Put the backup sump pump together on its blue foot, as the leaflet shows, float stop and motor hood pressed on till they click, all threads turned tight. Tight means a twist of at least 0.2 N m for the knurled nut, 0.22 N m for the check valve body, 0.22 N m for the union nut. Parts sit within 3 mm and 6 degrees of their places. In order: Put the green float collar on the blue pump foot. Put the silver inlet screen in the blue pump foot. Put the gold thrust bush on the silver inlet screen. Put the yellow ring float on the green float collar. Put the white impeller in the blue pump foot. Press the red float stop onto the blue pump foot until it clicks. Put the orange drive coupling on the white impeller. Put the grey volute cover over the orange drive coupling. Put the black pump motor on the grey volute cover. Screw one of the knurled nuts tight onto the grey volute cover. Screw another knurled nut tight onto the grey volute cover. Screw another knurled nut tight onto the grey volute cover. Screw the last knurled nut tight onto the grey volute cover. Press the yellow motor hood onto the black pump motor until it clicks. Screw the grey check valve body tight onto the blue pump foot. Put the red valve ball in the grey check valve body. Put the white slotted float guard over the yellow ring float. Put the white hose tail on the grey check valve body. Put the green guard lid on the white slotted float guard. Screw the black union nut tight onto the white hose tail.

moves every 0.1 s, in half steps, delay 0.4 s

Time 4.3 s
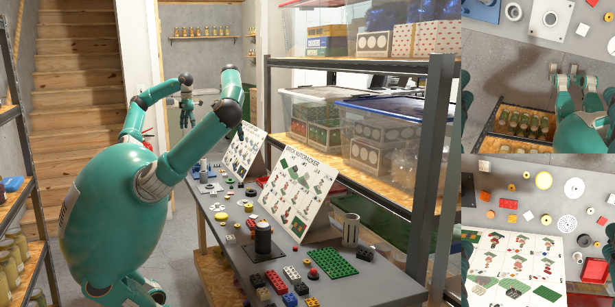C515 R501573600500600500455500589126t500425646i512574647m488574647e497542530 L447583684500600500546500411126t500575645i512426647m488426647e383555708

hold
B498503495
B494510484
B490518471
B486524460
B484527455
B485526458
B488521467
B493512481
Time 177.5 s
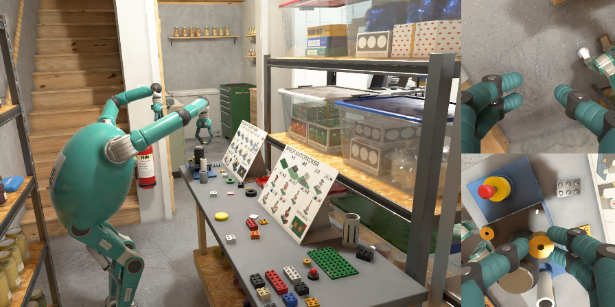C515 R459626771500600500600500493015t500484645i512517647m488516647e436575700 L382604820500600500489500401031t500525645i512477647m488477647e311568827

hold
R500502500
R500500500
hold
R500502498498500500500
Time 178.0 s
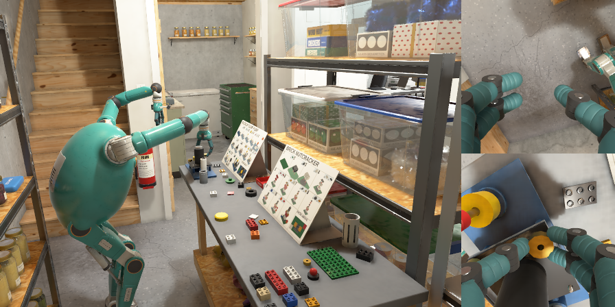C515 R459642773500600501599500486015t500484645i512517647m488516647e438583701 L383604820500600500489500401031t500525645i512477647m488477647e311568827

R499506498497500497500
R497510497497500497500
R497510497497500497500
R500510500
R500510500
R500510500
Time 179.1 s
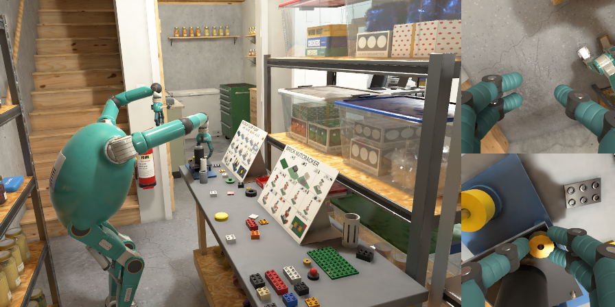C515 R458646772502600498599498486015t500484645i512517647m488516647e438585701 L383604820500600500489500401031t500525645i512477647m488477647e311568827

R500500500
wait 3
Rt500505498i500495498m500495498
Rt500501500i500499500m500499500
Rt500499500i500501500m500501500
Rt500498500i500503500m500503500
Rt500496500i500504500m500504500
hold
Ri500503500
Rt500498500i500501500
R502500499502500500500
R504502499503500503500
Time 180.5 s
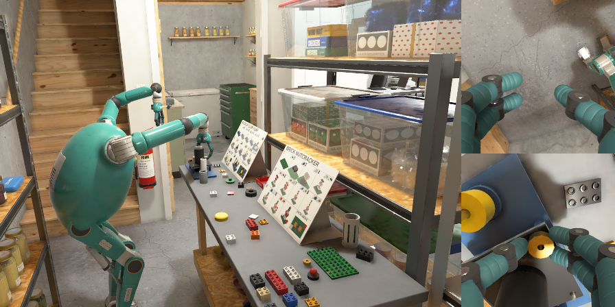C515 R458646772502600498599498486021t500481646i512519647m488519647e438585701 L383604820500600500489500401031t500525645i512477647m488477647e311568827

R503502505503500505500
R492502523
R485502527
R485500500
R488500472m500495499
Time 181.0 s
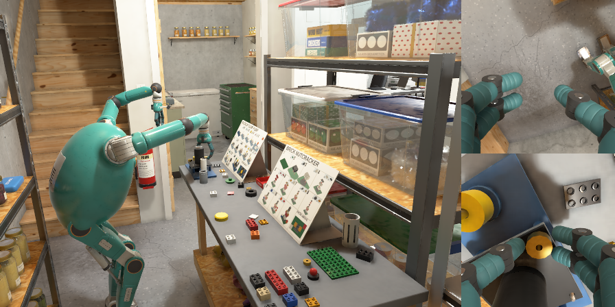C515 R459646772501600499599499486026t500478646i512522647m488521647e439585700 L383604820500600500489500401031t500525645i512477647m488477647e311568827

R490500456m500492498
R500500461i500499500m500491498
R521502474i500494499m500497499
R534500494i500493498m500501500
R528500519i500497499
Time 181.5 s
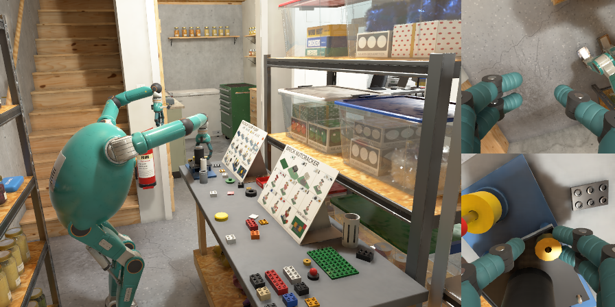C515 R457647772500600500599500486029t500478646i512524647m488524648e439585700 L383604820500600500489500401031t500525645i512477647m488477647e311568827

R515500537
R509498546i500501500
R502500540t500507498
R480500524t500508498
R464500503t500504499
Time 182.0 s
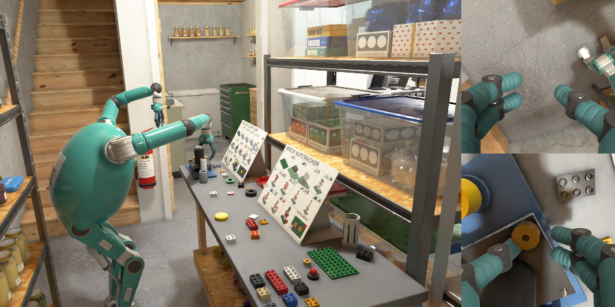C515 R461647770499600499599501487030t500474647i512520646m488521646e441586698 L383604820500600500489500401031t500525645i512477647m488477647e311568827

R472498479t500501500e530478462
R485500463t500499500e536474449
R488502456m500493499e537480445
R500502461i500499500m500492499
R523500475i500493499m500497499
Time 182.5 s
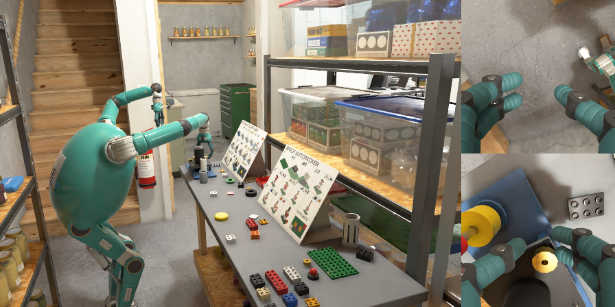C515 R457647776500600500599500486027t500479645i512521646m488526647e435588705 L383604820500600500489500401031t500525645i512477647m488477647e311568827

R536498497i500492499m500499500
R528500519i500497499m500501500
R513502536
R509500546i500501500m500501500
R502502540t500506499
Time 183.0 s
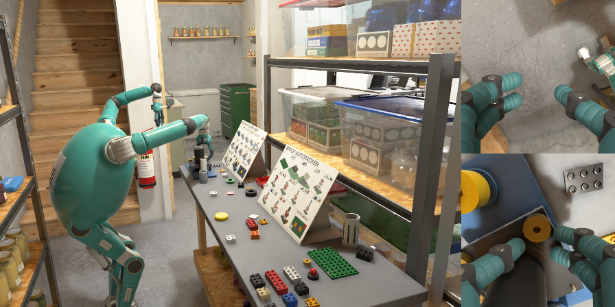C515 R460646767500600500599500486025t500478645i512522647m488520646e443584695 L383604820500600500489500401031t500525645i512477647m488477647e311568827

R480500524t500507499
R464500503
R474500481t500501500
R485500463t500499500
R488502456m500494499
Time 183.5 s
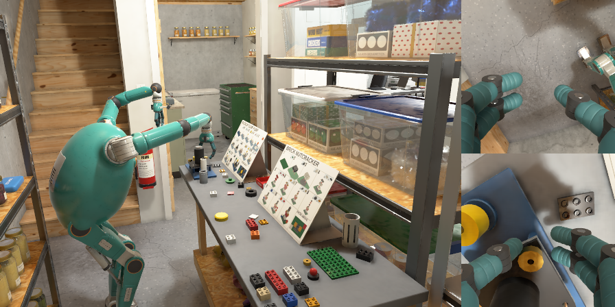C515 R461647776499600499599501486027t500477646i512521646m488521646e434588706 L383604820500600500489500401031t500525645i512477647m488477647e311568827

R499502463m500493499
R521502474i500494499m500497500e512494478
R534500494i500493499m500499500
R528498519i500497499m500501500
R513500536i500499500
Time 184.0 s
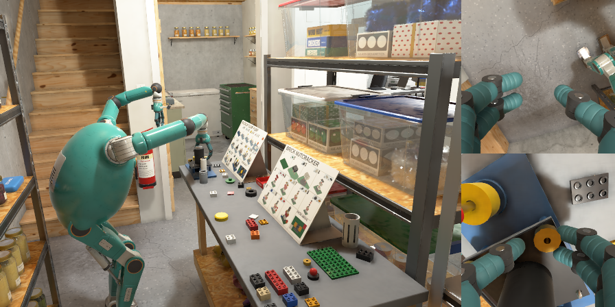C515 R457647769501600500599499486029t500478646i512527648m488522647e441585697 L383604820500600500489500401031t500525645i512477647m488477647e311568827

R509498546
R502500540t500506499i500501500
R480502524t500508498
R466500504t500504499
R474500481t500501500
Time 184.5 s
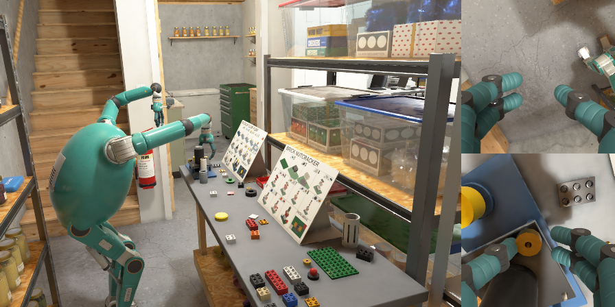C515 R461646772499600499599501487031t500472647i512520646m488521647e439586700 L382604820500600500489500401031t500525645i512477647m488477647e311568827

R485500463t500499500
R488502456m500494498
R499500463t500499500m500493498
R521502474i500494499m500498500
R534500494i500493499
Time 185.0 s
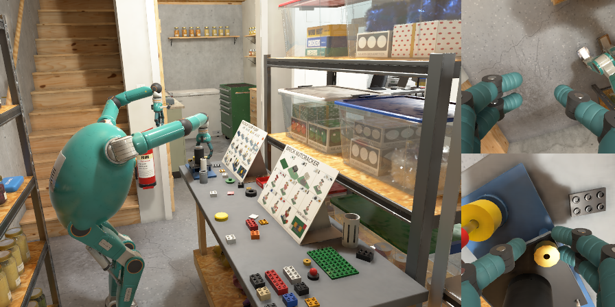C515 R457647774501600500599499486028t500479645i512521646m488526648e437586703 L383604820500600500489500401031t500525645i512477647m488477647e311568827

R528500519i500497499
R513500536i500499500
R509498546i500501500
R502500540t500506499
R479500526t500508499
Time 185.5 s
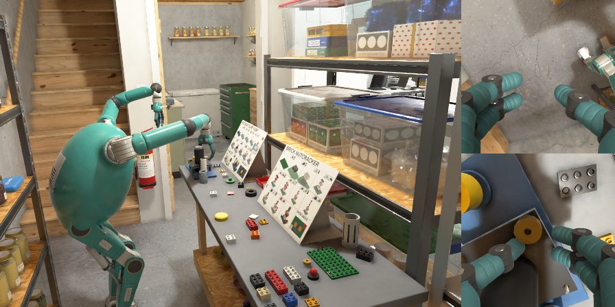C515 R461647768500600500599500486026t500478645i512521647m488521647e443585695 L383604820500600500489500401031t500525645i512477647m488477647e311568827

R464500503t500504499e507482487
R474498479t500501500
R485500463t500499500
R488504458m500493498
R499502463m500493498
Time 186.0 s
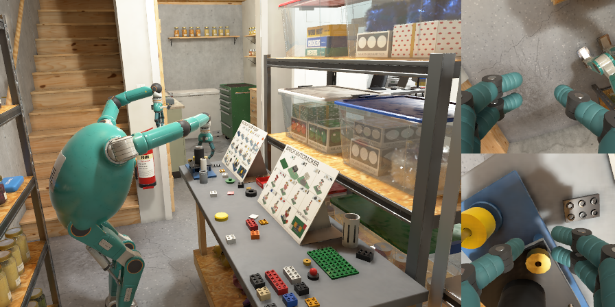C515 R459647777500600499599500486026t500478646i512521646m488521647e434589707 L383604820500600500489500401031t500525645i512477647m488477647e311568827

R521502474i500494499m500498499
R534498494i500493499
R528498519i500497499m500501500
R513500536i500499500
R509500548
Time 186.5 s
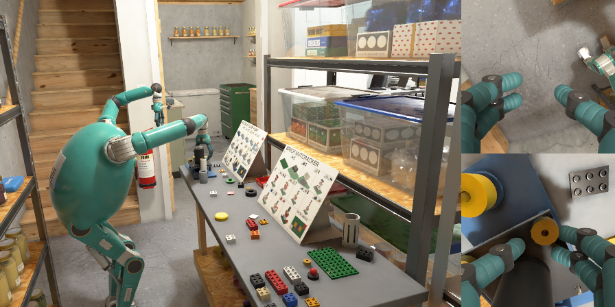C515 R457647768500600500599500487027t500478645i512525647m488520646e442584695 L383604820500600500489500401031t500525645i512477647m488477647e311567827

R504500540t500506498i500501500
R480500524t500507498
R464500503t500504499
R472500481t500501500
R485502463t500499501m500497500e537480450
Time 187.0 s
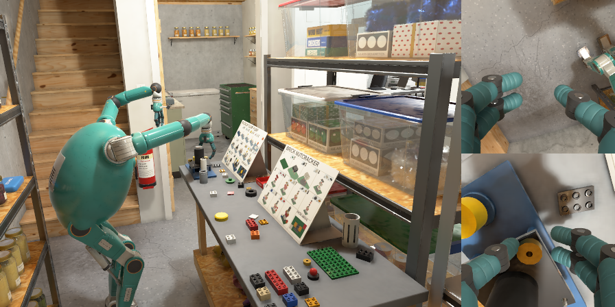C515 R462647775499600499599501487030t500474646i512521647m488521646e436588704 L382604820500600500489500401031t500525645i512477647m488477647e311567827

R488502456m500493499
R500500461i500499500m500493499
R521500474i500494499m500498499
R533500490i500493499
R523500498i500497500m500501500
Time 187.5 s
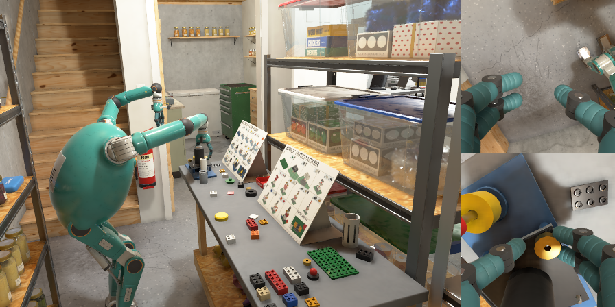C515 R457647772501600500599499487029t500478645i512524647m488524647e439585700 L383604820500600500489500401031t500525645i512477647m488477647e311568827

Ri500499500
Ri500501500
hold
R500500506
R505500522
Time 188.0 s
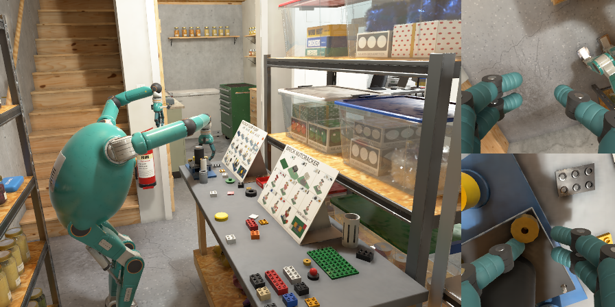C515 R461647767500600500599500486025t500478646i512520647m488521646e443585695 L383604820500600500489500401031t500525645i512477647m488477647e311568827

R507500537
R509500548t500502499
R504500542t500506498
R480500524t500508498
R464500503t500504499
R472500479t500501500
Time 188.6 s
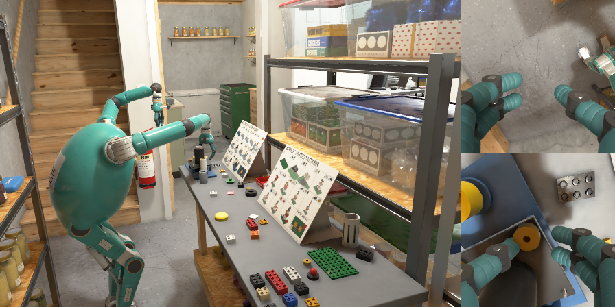C515 R461647771499600499599501487031t500472647i512521647m488521646e439587700 L382604820500600500489500401031t500525645i512477647m488477647e311568827

R485502463t500499500e537480450
R488502456m500493499e536478449
R499500463m500493499
R521502474i500494499m500498500
R534500494i500493499
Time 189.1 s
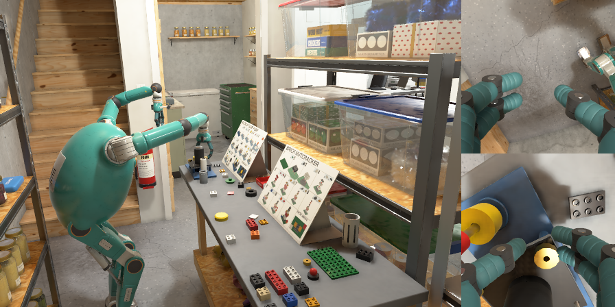C515 R457646775501600500599499486028t500479645i512521647m488527648e437587703 L383604820500600500489500401031t500525645i512477647m488477647e311568827

R528500519
R515500537i500499500
R511500546t500502500
R502500540t500506499i500501500
R480500524t500508499
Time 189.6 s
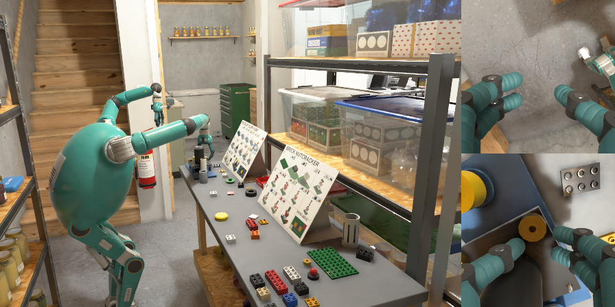C515 R460647767500600500599500486026t500478645i512522647m488520647e442584695 L383604820500600500489500401031t500525645i512477647m488477647e311568827

R464500503t500504499
R472500481t500501500
R485502463t500499500
R488502456m500493498
R499500463m500493498
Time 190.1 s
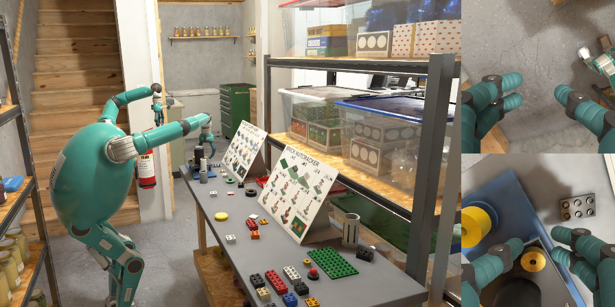C515 R460647776499600499599501486026t500478646i512521647m488520647e434588707 L383604820500600500489500401031t500525645i512477647m488477647e311568827

R521500474i500494498m500498499e511492480
R534500494i500493498
R528498519i500497499
R513502536
R511500546i500500501
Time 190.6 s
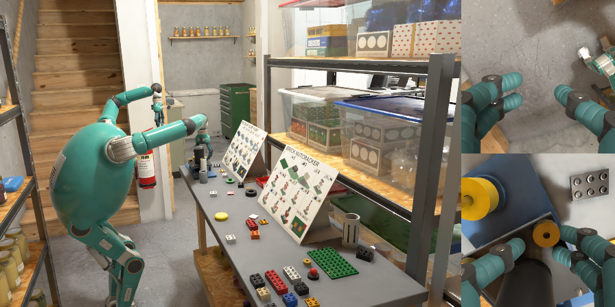C515 R457647769501600500599499486028t500478645i512526648m488521646e442585695 L383604820500600500489500401031t500525645i512477647m488477647e311568827

R504500540t500506499
R480500524t500507498
R464500503t500504499
R472500481t500501500
R485502463m500498500
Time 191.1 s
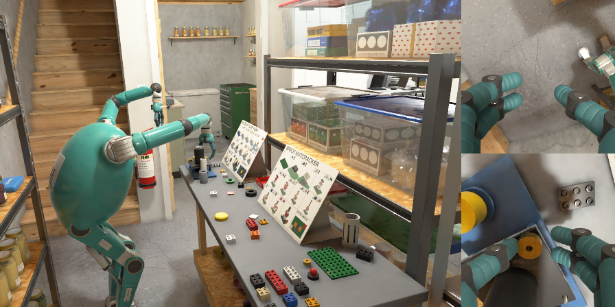C515 R461647773499600500599501487031t500472647i512520646m488520646e436587704 L382604820500600500489500401031t500525645i512477647m488477647e311568827

R488502456t500499500m500494499
R500500461t500499500i500499499m500493499
R521502474m500498500
R534500496i500493498
R528500519i500498499
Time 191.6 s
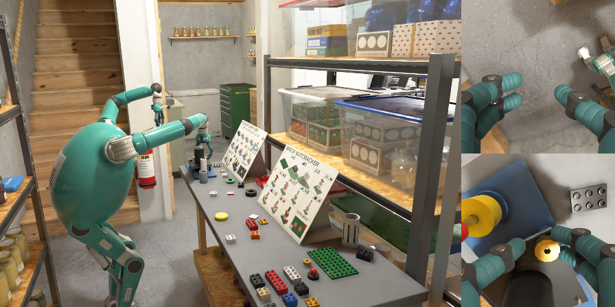C515 R457647773501600500599499486028t500479645i512522647m488526647e439585700 L383604820500600500489500401031t500525645i512477647m488477647e311568827

R513500536
R509498546
R502500540t500507499i500501501
R480500524t500508499
R464500503t500504499e509484488
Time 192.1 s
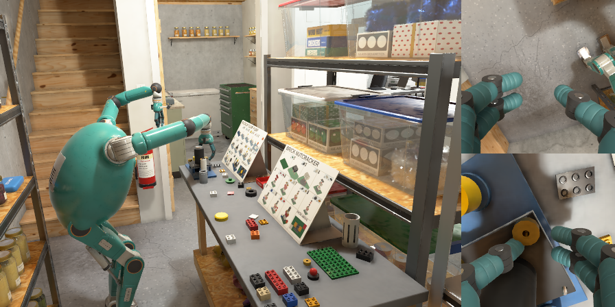C515 R461647769499600499599501487028t500476646i512520646m488521647e441586697 L383604820500600500489500401031t500525645i512477647m488477647e311568827

R474500481t500501500
R485502463t500499500m500497499
R488502456m500493498
R499500463m500493498
R521500474t500499500i500494498m500498499
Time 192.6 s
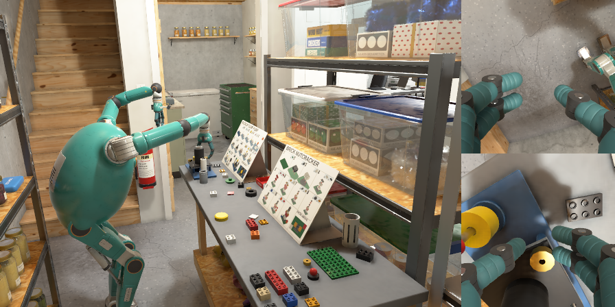C515 R458647776500600500599500486026t500479645i512521647m488524647e435587705 L383604820500600500489500401031t500525645i512477647m488477647e311568827

R534500494i500493498
R528500519i500497499m500501501
R513500538
R509498548i500501500
R502500540t500506499
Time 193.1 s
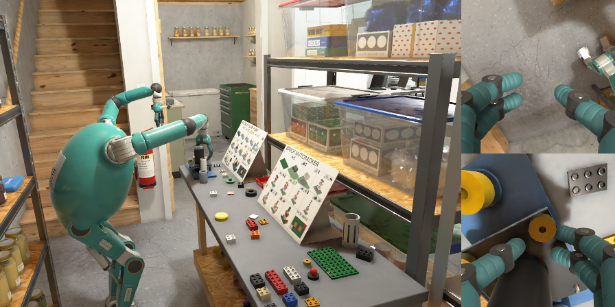C515 R458647767500600500599500486026t500478646i512523647m488520646e443584695 L383604820500600500489500401031t500525645i512477647m488477647e311568827

R480500524t500507498
R464500503t500504499
R474500479t500501500
R485502463t500499500m500497499e537480452
R488502456m500493498e535478451
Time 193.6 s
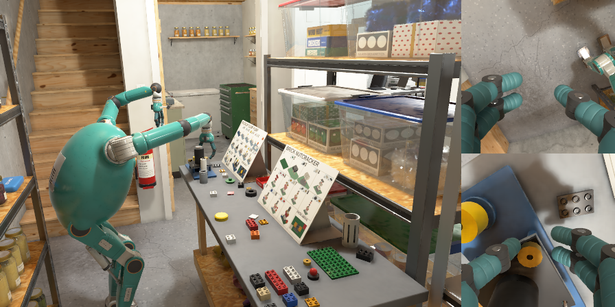C515 R461647775499600499599501486028t500476646i512521646m488521647e434588706 L382604820500600500489500401031t500525645i512477647m488477647e311568827

R499500463t500499500m500493498
R521500474i500494499m500498499
R534500494i500493499
R528500519
R513500536i500499500
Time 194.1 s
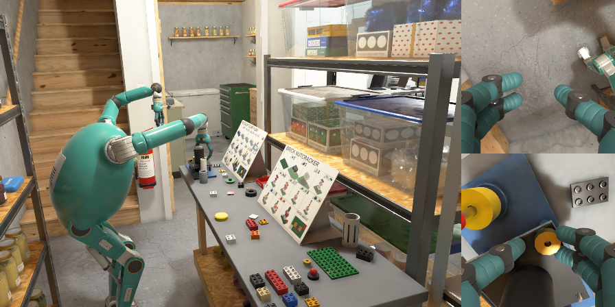C515 R456647771501600500599499487029t500478645i512527647m488523647e441584697 L383604820500600500489500401031t500525645i512477647m488477647e311568827

R511498546t500502500
R504500540t500506499i500501500
R480502524t500507498
R464500503t500504499
R472498481t500501500
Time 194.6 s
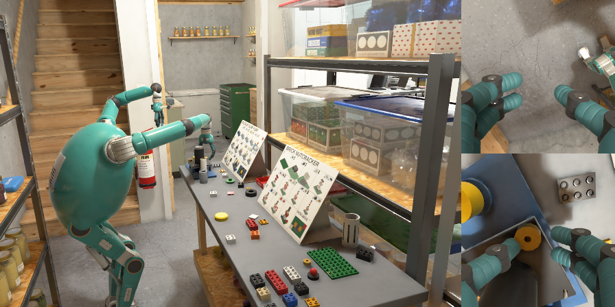C515 R461647771499600499599501487030t500473646i512520646m488520646e439586700 L382604820500600500489500401031t500525645i512477647m488477647e311568827

R485500463t500499501m500498500
R488502456m500493499
R499502463m500493499e527488459
R521502474i500494499m500498500e511492480
R534498488i500493499e502502499
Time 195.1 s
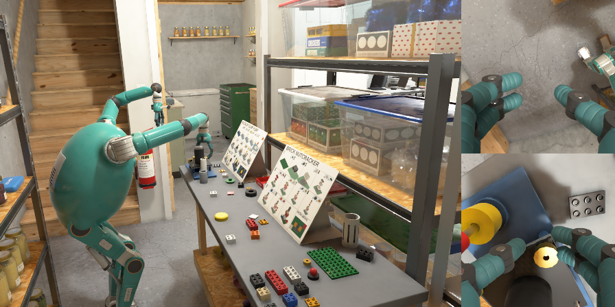C515 R457646775500600500599500486028t500479645i512521646m488527647e437586703 L383604820500600500489500401031t500525645i512477647m488477647e311568827

R524498496i500497500m500501500
Ri500499500
hold
Ri500501500
R502500507
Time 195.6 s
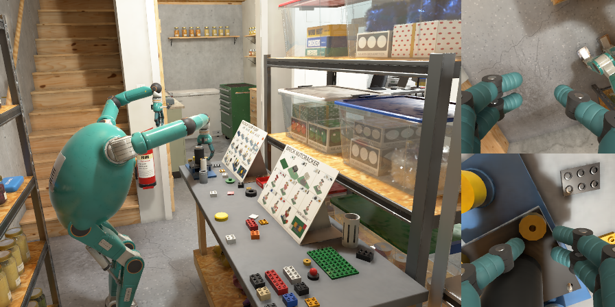C515 R460646767500600500599500486026t500478646i512521647m488520647e443584695 L382604820500600500489500401031t500525645i512477647m488477647e311568827

R506500524
R507500539
R508498550t500502499
R503500546t500507498
R479502526t500508498
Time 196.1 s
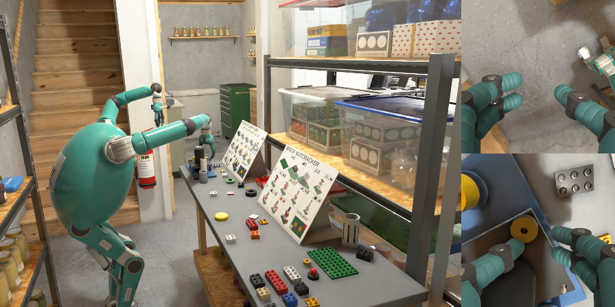C515 R462647768500600499599500486027t500477646i512521647m488521647e442585696 L383604820500600500489500401031t500525645i512477647m488477647e311568827

R464500503t500504499
R472498479t500501500
R485502463t500499500
R488502458m500493499
R500500461m500493498e527484459
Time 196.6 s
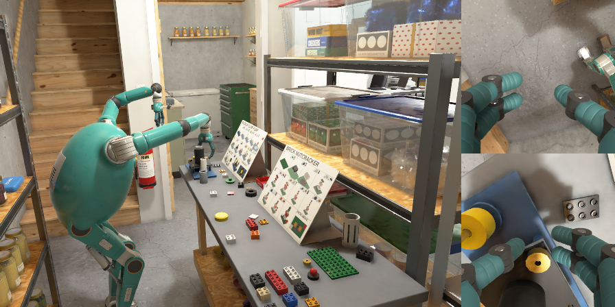C515 R459647777500600499599500487026t500479645i512521647m488521647e434588707 L383604820500600500489500401031t500525645i512477647m488477647e311568827

R521500472i500493498m500497499
R534498494i500493498m500500499
R528502519i500497499m500501500
R515500537i500500501
R509498546i500501501m500501501
